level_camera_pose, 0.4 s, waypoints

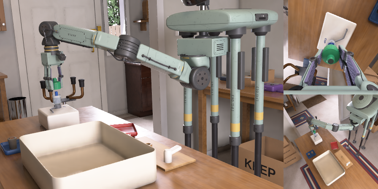R -401 245 1473, 0 100 0, -65 0 -76, 45. Base. Camera 426, -1 20 98, 100 5 0
R400561618500600500435500424045 B500500500

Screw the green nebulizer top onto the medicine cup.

R400567617500600500438500422040
